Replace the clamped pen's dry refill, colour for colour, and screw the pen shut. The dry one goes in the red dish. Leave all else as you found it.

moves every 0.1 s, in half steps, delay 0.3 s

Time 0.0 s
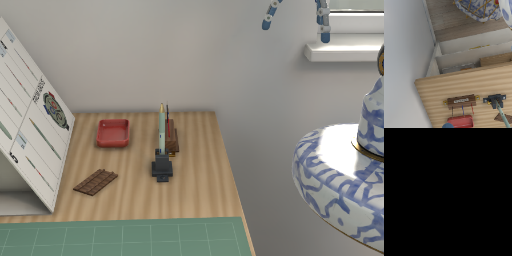C525 R563581557500600500439500421142t500418647i571541647m429541647e599492488

hold
R486504491500510500500t500506500i495497500m505497500
R462508480500526500500t500512500i490494500m510494500
R444512470500538500500t500511500i490494500m510494500
R436514463500544500500t500509499i491495499m509495499
R432516462500546500500t500506500i491495500m509495500
R432514462499546502500t500505500i490495500m510495500
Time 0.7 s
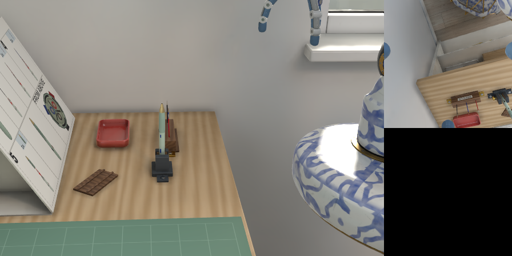C525 R557582554500600500429500429130t500427647i563536647m437536647e598492488

R432514462499548502500t500506500i490494500m510494500
R434514463499548502500t500507500i490494500m510494500
R434516465499548502500t500508500i490494500m510494500
R432516464499546502500t500508500i490494500m510494500
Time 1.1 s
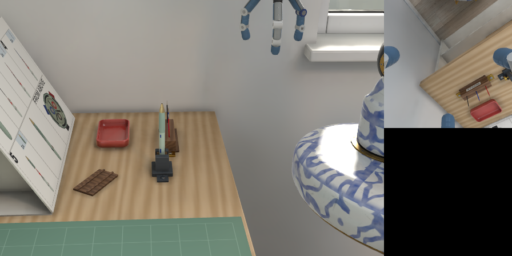C525 R543585546501600500409501458107t500435647i552530647m448530647e596492491

R432516462499546502500t500508500i490494500m510494500
R434516463499546502500t500508500i490494500m510494500
R432516464499548502500t500509500i489494500m511494500
R432518464499548502500t500510500i495497500m505497500
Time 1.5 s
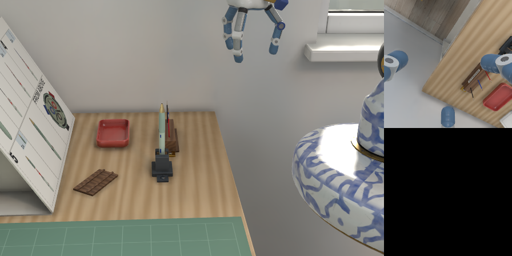C525 R528589538501600500400501492083t500445647i540523647m460523647e591492495

R434518463499546502500t500512500i495497500m505497500
R434518463499546502500t500512500
R434520465499546502500t500504499i493496498m506496498
R434520465499546502500t500514496i479488492m521488492
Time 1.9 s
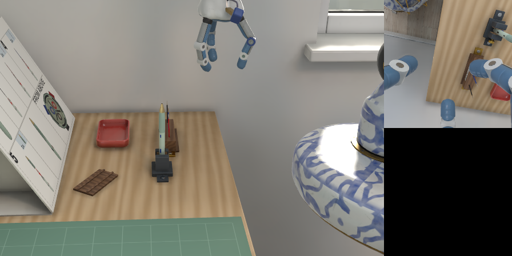C525 R513593529501600500404501527060t500456647i531518647m469518647e583494502

R434520465499546502500t500504500i500501500m501500500
R434520465499546502500t500510498i492496497m508496497
R441518467499542502500t500497502i511506504m489506504
R450516472501536503500
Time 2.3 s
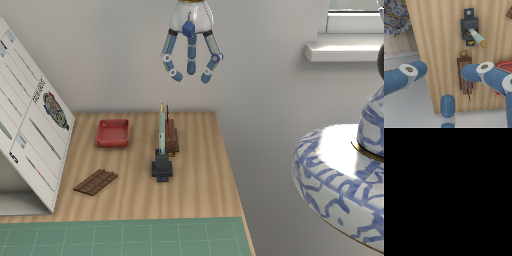C525 R499597521501600500419501558032t500469645i518510643m482510643e572497506

R468510482501524503500
hold
R498500499i501501500m499501500
hold
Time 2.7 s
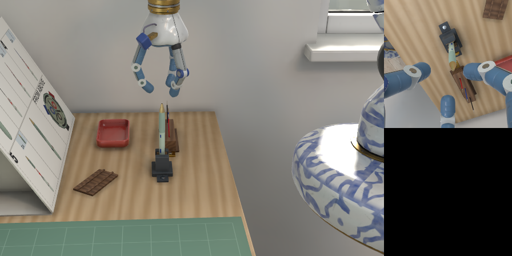C525 R487601515501600500439500579044t500469646i526515646m474515646e561502507

Rt500501500i499499500m501500500
R501506504500528500500t500506500i494497500m506497500
R501520511498572499500t500512500i489494500m511494500
R500528513498600499500t500502499i498499499m502499499
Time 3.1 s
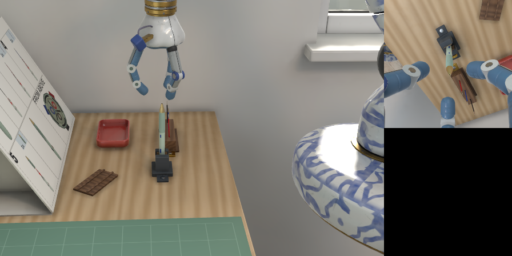C525 R486601514500600500440500580047t500468647i528516647m472516647e560503507

R502532513500608500500t500505498i493496497m507496497
R501532509500610500500t500503500i497498500m503498500
R501534504500608500500t500503501i497498501m503498501
R501534503500608500500t500502501i498499501m502499501
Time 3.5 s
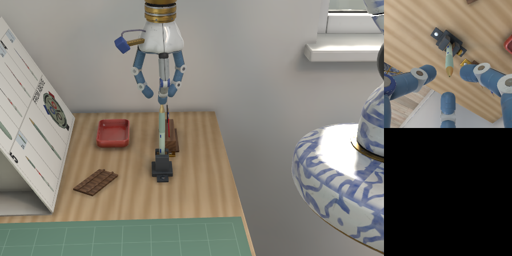C525 R486606516500600500491500600033t500475646i521512646m479512646e558504506

R502534501500608500500t500502499i497498499m503498499
R501534498500606500500t500507497i492495496m508495496
R500534500500606500500t500502499i498499499m502499499
R500524500500578500500t500504499i495497498m505497498
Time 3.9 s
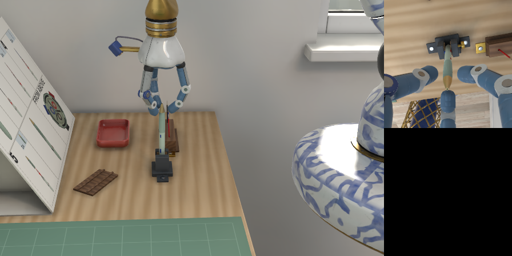C525 R486613517500600499567500575025t500479647i517510647m482510647e554505503

R500510500500534500500t500506498i492495496m508495496
Rt500508497i490494495m510494495
Rt500496502i506503503m495503503
Rt500493504
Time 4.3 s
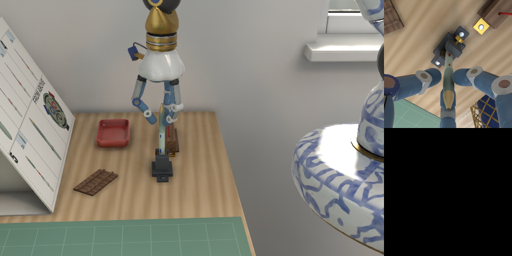C525 R487619517500600499598500519014t500484645i512507644m488507644e550507499

R498498499500500500500t500498502i500501501m500500501
Rt500506498i491496496m509495496
Rt500511495i486492493m514492493
Rt500503501i502501502m498501501
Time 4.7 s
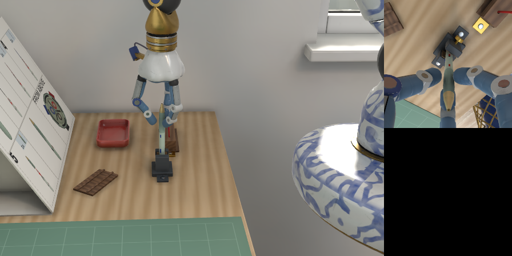C525 R486619517500600500598500519019t500482646i515508646m485509646e550507499

Rt500495502i503502502m498501501
Rt500499501i497499499m504499499
Rt500505497i491495495m510495495
Rt500510496i487493493m514492493
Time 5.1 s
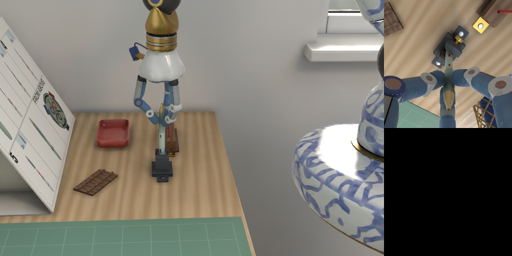C525 R486619517500600500598500519010t500488645i512506645m488507646e550507499

R500500500t500508496
Rt500503499i492496496m508496496
R499498502500470500500
R496498505502426501500
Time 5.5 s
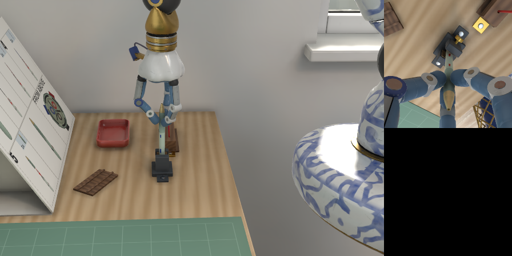C525 R486619517500600499598500519007t500489644i511506645m489506645e550507499

R494500506502396501500m509497496e505502531
R495500503502388501500t500505497i492494495m513496494
R496498501499388502500t500505497i492493495m516497493
R496498499499388502500t500506497m518499492
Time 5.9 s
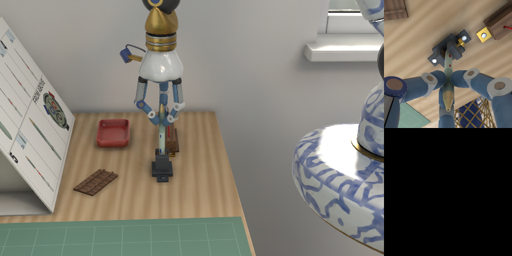C525 R486619517500600500585500552008t500489645i509507645m487505646e550507501

R498500499500386500500i494491495m518501492
R500500500500386500500m519502492
R501498503500388500500m520504492
R501498503499388502500t499504498i495490495m520506493
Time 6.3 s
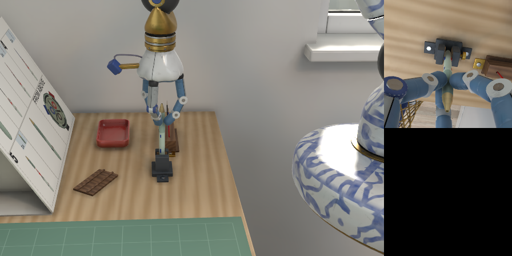C525 R486619517500600500518500598007t500490644i507507644m485501646e551508507

R501498504499386502500t499504498i493491495m519507493e508504534
R501498504502386501500
R499500504502386501500t499505497i490497495
R497500501500388500500t499506497i488500495m514498493
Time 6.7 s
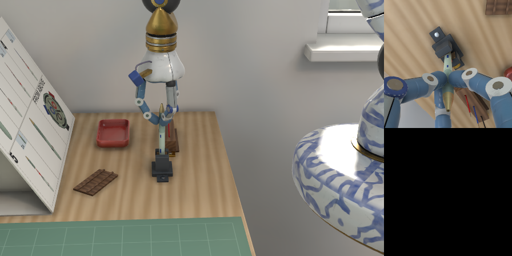C525 R487619516500600500439500580006t500490645i510503644m487501645e552508512

R497500501500386500500i488503496m511494494
R497500501500388500500e505514537
R497500501500386500500i486504495m510493494
R497500501500386500500
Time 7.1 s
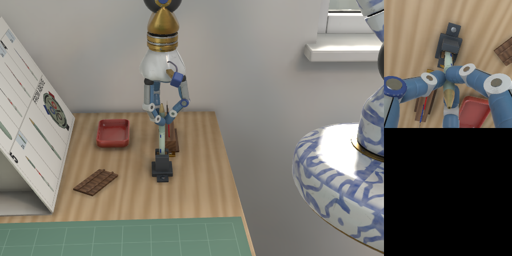C525 R487619517500600500400500508007t500489645i512499644m493509645e554509518

R498500499500386500500m510492493
R498500499500388500500i485503494m510492493
R498500499502388501500i485503494
R498500499502388501500m511492493e505524539
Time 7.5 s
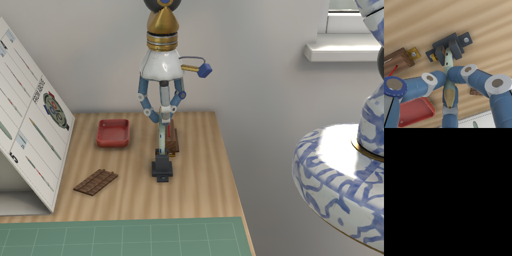C525 R487619517500600500428500430007t500489645i512501645m492508645e555512526

R498500499500386500500
R497500501500386500500
R500500500500386500500m513495493
R500500500500388500500i486498493
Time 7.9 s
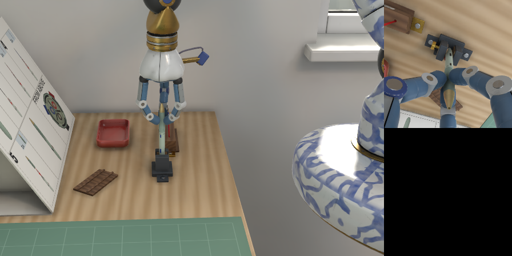C525 R487619517500600500503500400007t500489645i511504645m490506645e556516533

R499500502502390501500i487496493
R500500500502388501500m514497492
R500500500500416500500e500528527
R500500500500462500500i489495494m516498493
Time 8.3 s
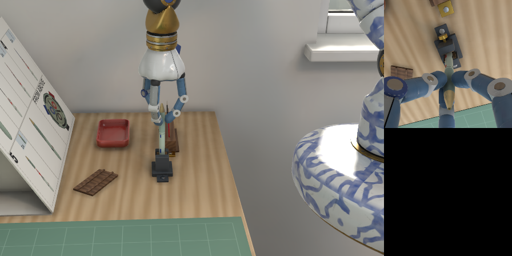C525 R486619517500600500577500436007t500490644i509508645m488504646e557521541

hold
Rt500502498i491495495m514499494
Rt500501499i493496496m511498495
R502500501500504500500t500501500i497498499m506500498
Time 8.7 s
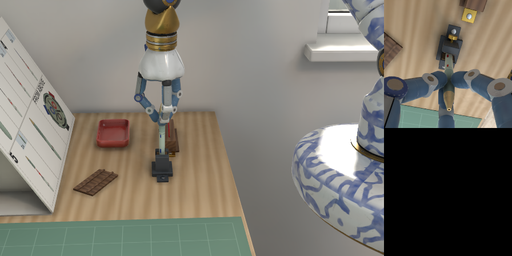C525 R486619517500600500598500480007t500490644i509507645m488505646e557526546

R499500502500510500500t500501500i500501500m501500500
R499500502500538500500t500499500i500501500m499501500
R500500500500578500500i501502500m499501500
R501500498500604500500t500498500i501502500m499501500
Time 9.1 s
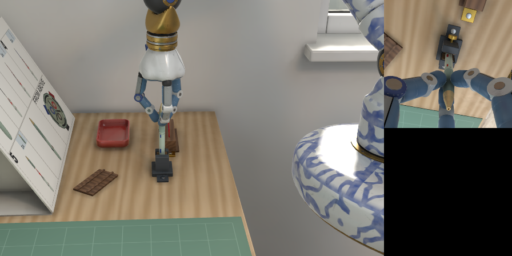C525 R486619517499600500598500478008t500489645i510507645m487505646e558526546

R501500498500610500500
R500498500498612499500t500499500e496476472
R500498500498610499500
R500500500500610500500
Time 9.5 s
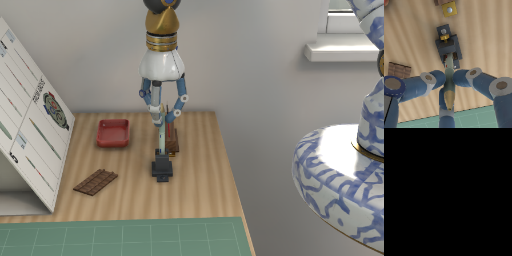C525 R486619517500600500568500427012t500488645i512509646m486506646e557522541

R500500500500610500500m500500499
R500498500500612500500
R500498500500612500500
R499500497500610500500e496486472
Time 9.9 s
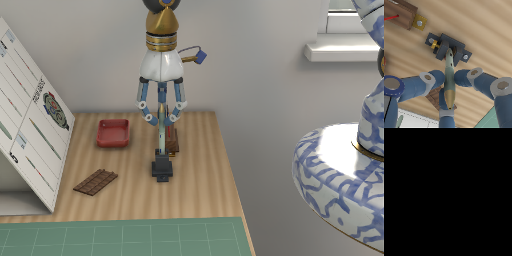C525 R486619517500600500492500400013t500487645i512509646m485506646e556516534

R500500500500610500500
R500500500500612500500
R501498498500610500500
R500498500499610502500
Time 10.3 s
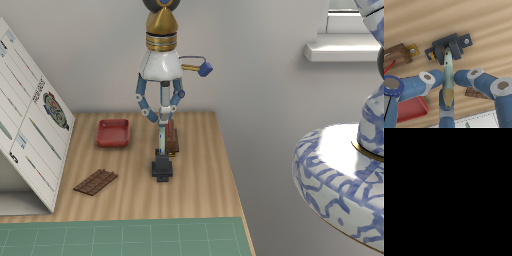C525 R486619517500600500421500439014t500486645i512509646m485506645e555512526

R500500500499612502500
R500500500498610499500t500501499
R498500499498610499500
R500500500500610500500
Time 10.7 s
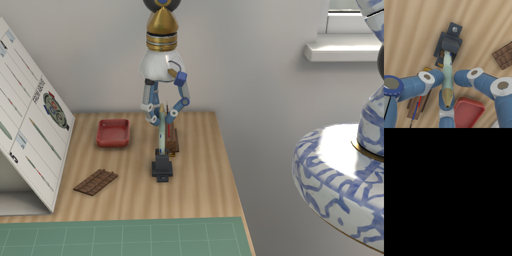C525 R487619517500600500402500518014t500486645i512509646m485506645e554510519

R500498500500610500500t500502499
R500498500500610500500
R500500500500610500500e496498480
R500500500500612500500
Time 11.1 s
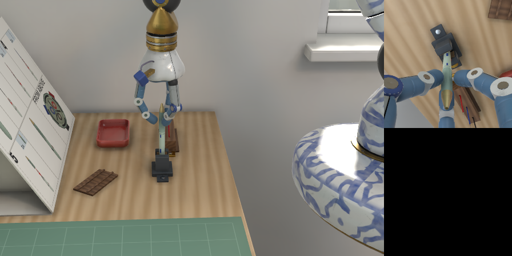C525 R487619517500600500447500585014t500486645i512509646m485506645e553508513

R500500500500612500500
R500500500500610500500
R500500500500610500500t500501500
R501500498498610499500
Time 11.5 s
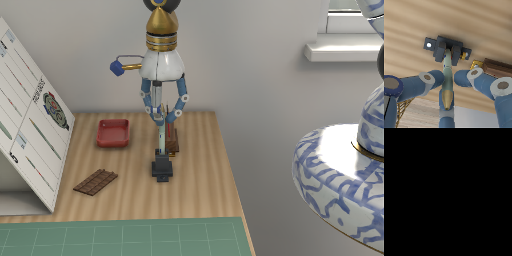C525 R486619517500600500528500596013t500487644i512509646m485506645e552507508

R501500498498610499500t500500501
R500500500501584498500t500499501i500499500
R500500500501538498500t500497501i501500500m499501501
R500500500500508500500t500496501i502500500m499502501
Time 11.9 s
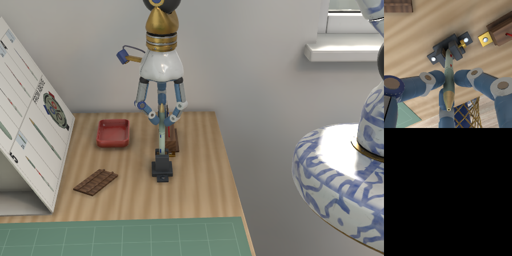C525 R486619517500600499589501545013t500488644i512509646m485506645e550507502

hold
Rt500498502i502499501
Rt500503501i498497501m504499500
hold
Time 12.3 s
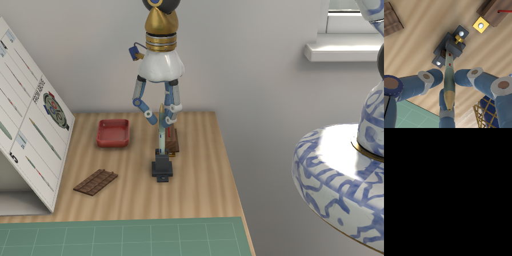C525 R486619517500600500598500519016t500484645i513509646m485508646e550507499

Rt500506500i496497500m504498500
Rt500505500i495497500m504498500
Rt500505500i499500500m504498500
Rt500502499i497499498m502499499
Rt500504497i493496495m506497496
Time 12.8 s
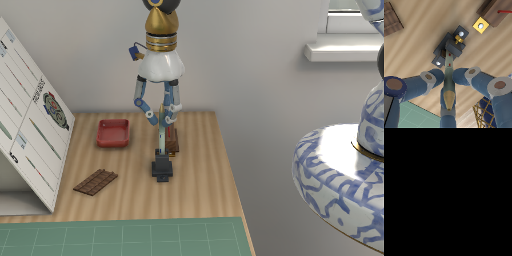C525 R486619517500600500598500519011t500487647i512507647m488507646e550507499

Rt500507495i488493493m510494493
R502498501500472500500t500506497i491495496m508495496
R500498500502426501500m507496496
R500498500502396501500i492495496m508496496
R500498500500388500500t500507497i491494495m510496495
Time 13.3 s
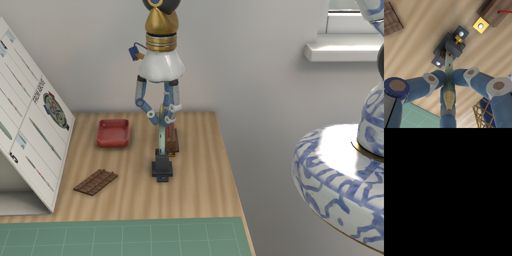C525 R486619517500600500598500522007t500490646i511506646m489506646e550507499

R500498500500388500500t500508496i490494494m511495494e508500534
R499498502500388500500i489494494m512495494
R501498503500388500500
R499498502500388500500
